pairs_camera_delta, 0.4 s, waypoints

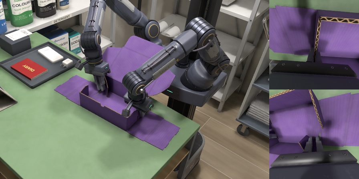R -149 -10 1336, 14 86 49, -80 -19 56, 12. L 28 100 1254, 13 55 83, -82 -41 40, 3. Base. Camera 881, 8 -77 -63

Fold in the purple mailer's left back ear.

R: position x=+33 y=+2 z=+1 rotation rx=+4.0 ry=-3.4 rz=+4.9 grip=+1 | L: position x=+1 y=+5 z=+5 rotation rx=+0.7 ry=+0.4 rz=-0.4 grip=-1 | base forward=+0 left=+0 turn_left=+0.0
